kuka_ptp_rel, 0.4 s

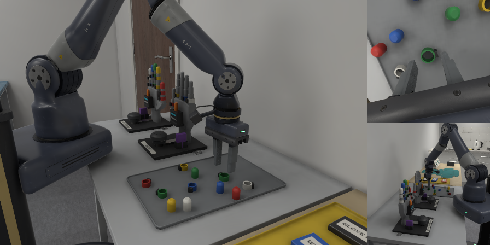R joints 76 49 85 0 46 131, 178 -463 49, 0 0 -100, 45 89 0, 41. Torso joints 472. Base. Camera -424 -663 362, 84 45 -30, 47 -88 0

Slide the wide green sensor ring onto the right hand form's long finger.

PTP_REL {A1 -0.18, A2 2.85, A3 -0.14, A4 0.00, A5 -2.72, A6 0.18}
